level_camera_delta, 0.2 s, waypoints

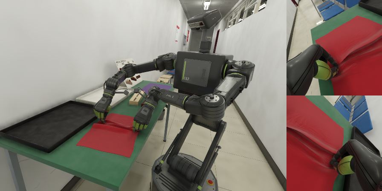R -200 436 764, -5 100 2, -36 0 -93, 0, tips 8 48 120, 18 45 122, 7 45 63, -10 43 56, -22 42 51. L -18 438 697, -25 96 11, 36 -1 93, 0, tips 14 -42 122, 17 -52 124, 6 -45 63, -10 -43 56, -22 -42 51. Base. Camera 1235, 2 33 94, 100 -6 0

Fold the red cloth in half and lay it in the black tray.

R500489500t507494505i499506504m500499512r500497510l501497508 L500489500t502493498i502511496m500501501r500500500l501500501 B500500500
